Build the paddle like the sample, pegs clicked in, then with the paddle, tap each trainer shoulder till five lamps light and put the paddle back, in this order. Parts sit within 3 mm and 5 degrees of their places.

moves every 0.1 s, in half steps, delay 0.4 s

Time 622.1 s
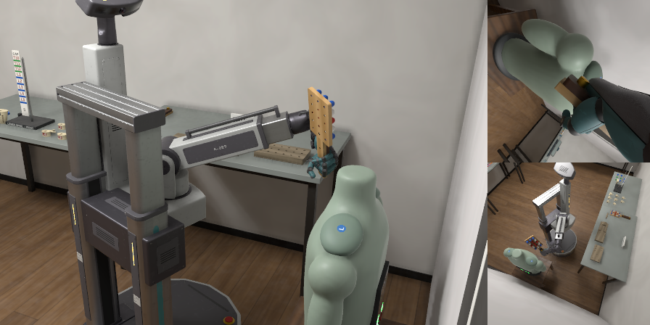C523 R560662610439548437578523442000t519546614i519531574m505528574r495529566l485529588e544636658

R565578591508520455500l502497495
R564580587508520455500l502497495
R565580581508522455500
R569584576509524454500i501500500l501499498
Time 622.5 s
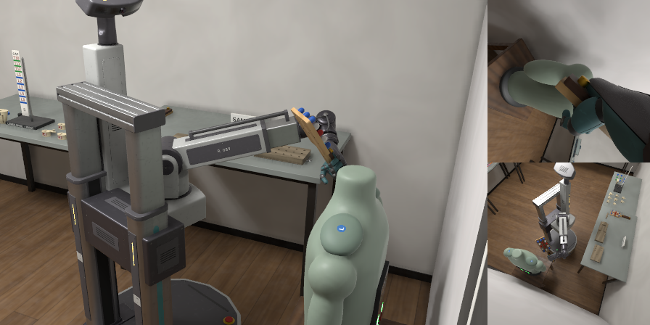C523 R574677630449567446574501432000t519546614i519531574m505528574r495529566l485529587e553646672

R572588567511524453500
R574590553514526454500
R577588539515526455500
R582584515518528456500
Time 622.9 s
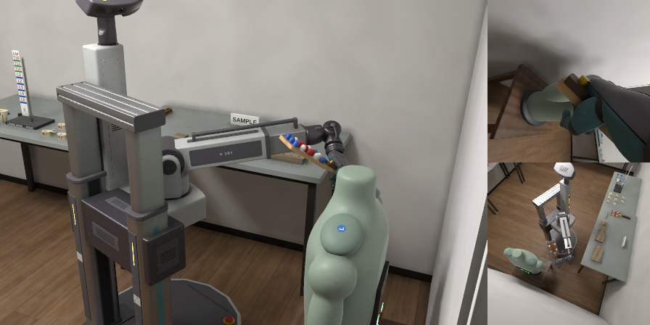C523 R588695648466583456560483422000t518546614i518532574m505528574r495529566l486526584e561658686

R586582493520528459500
R591574462522528462500
R592564437523528464500
R588548413521526468500
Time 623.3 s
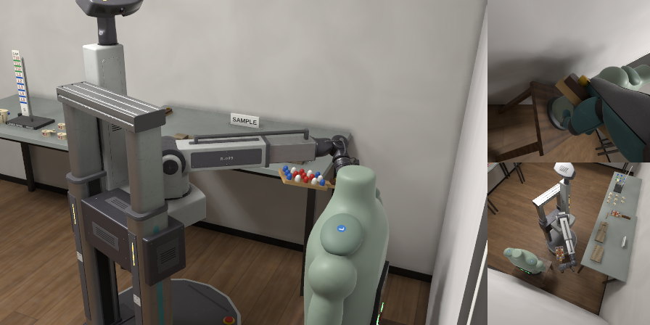C523 R604714660490594467537473411000t519546614i519532574m505528575r495529566l486526583e571673694

R580538399519524472500
R572528387519522474500
R566522382518520477500
R558514375517520478500
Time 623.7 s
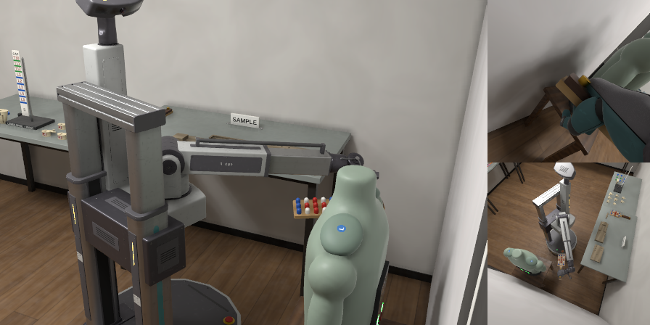C523 R623731654513597481510480403000t519546614i519532574m505528575r495529566l486526584e586685687

R552510373515518480500
R542506379513516481500
R531502395511514485500
R522498421507512490500
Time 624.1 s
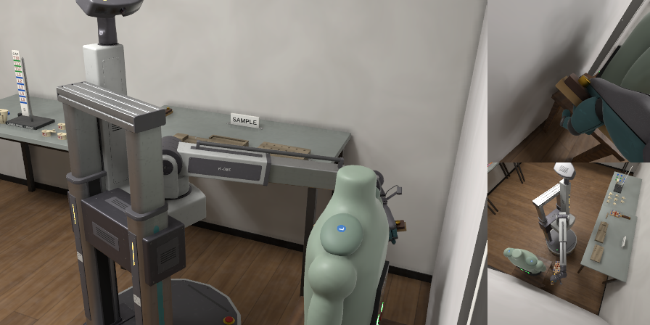C523 R639738633530595490491493401000t519546614i519532574m505528575r495529566l486526584e599691665

R514496444504508495500i499499500
R506496471502504499500i499498500
Ri499498500
Ri499498500
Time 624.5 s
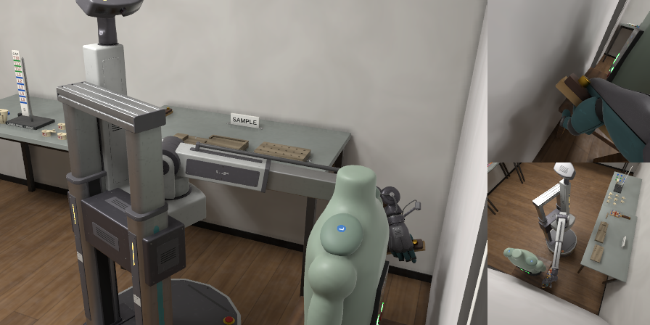C523 R650741607545589495478506403000t519546614i519532574m505528575r495529566l486527584e607693639

R498496501501500504500
R498496501502500506500
hold
hold
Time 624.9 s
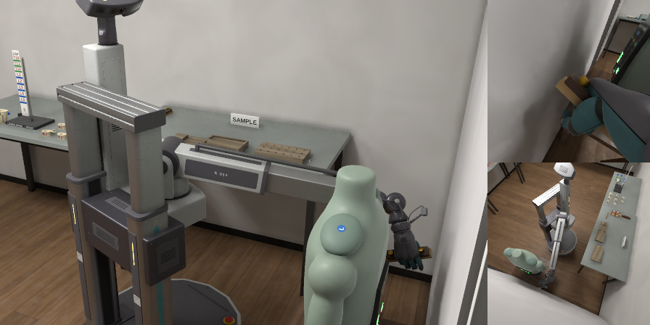C523 R652741601547588495475508403000t518545614i519531574m505528575r495529566l486527584e607693636

R500496503501500504500
hold
R496500512499500508500
R488504531496498515500
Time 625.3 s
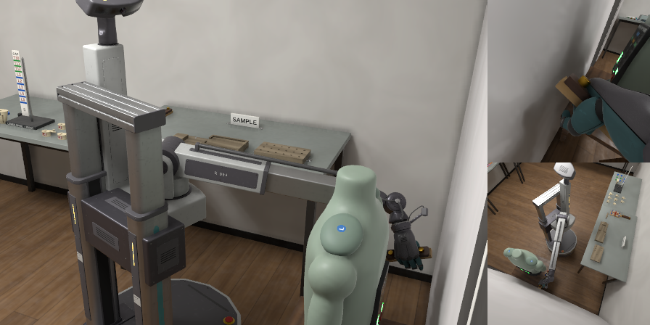C523 R651741601546589495475508403000t518545614i518531574m505528575r495529566l486527584e608693636

R476510559492496523500
R465512582486494529500
R454510601481492536500
R443504617476492542500
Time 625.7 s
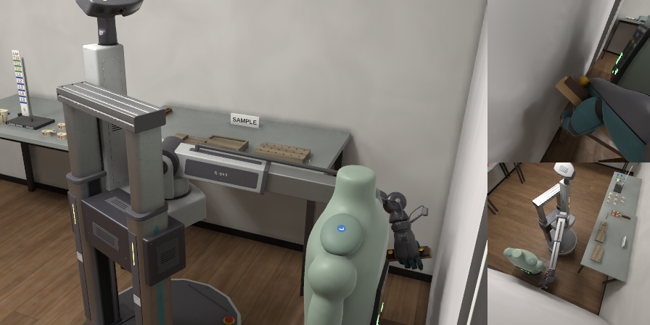C523 R651741603544590494475506403000t518545614i518531574m505528575r495529566l486527584e608693639

R433492623472490544500
R426478621472488544500
R426456609472482544500
R427434598472478544500
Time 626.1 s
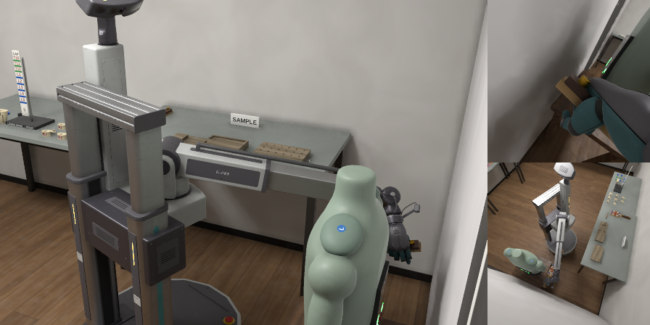C523 R644744617529595487479493402000t518545614i518531574m505528575r495529566l486527584e607696653

R431410576477472543500t500504499i501501500
R435390551481466543500t500505498i502502500
R443378521484462543500t499506497i502502500
R450374496486462542500t498506496
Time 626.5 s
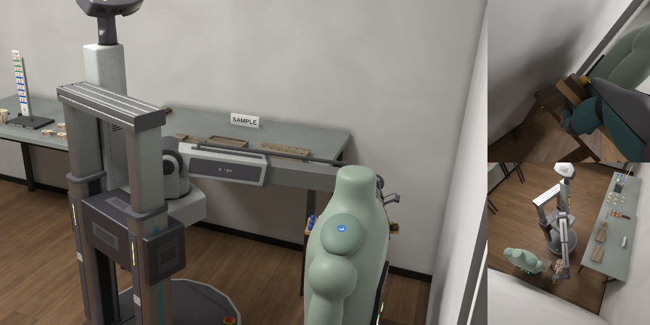C523 R628740640504595468494469405000t518545614i518531574m505528575r495529566l486527584e600697680

R455376478485462540500t498504498i500499500
R455382461483464542500t499501499i499498500
R455388451478466542500
R454394442474470543500
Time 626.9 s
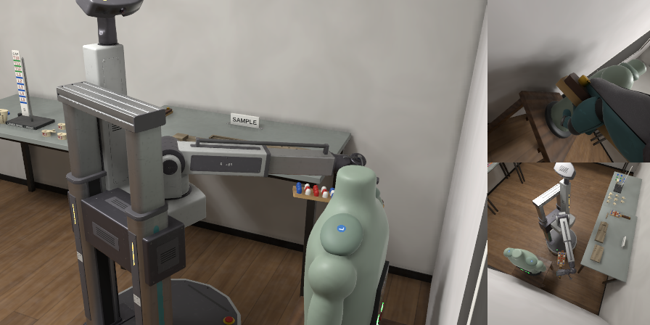C523 R615719651488587453526457414000t518548613i520533573m505528575r495528567l486526583e586684693

R452404439471476545500
R450412437469480546500
R452420439468486548500
R452426439466492549500
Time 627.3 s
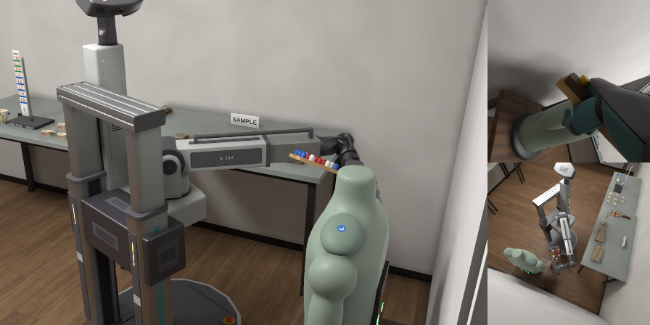C523 R605694643480576438558459430000t517548612i520532573m505528575r495528567l486526583e572666688

R453430440466496549500i499499501l502499497
R452434443466498549500
R453436448468502548500
R452438450468506548500l501499498
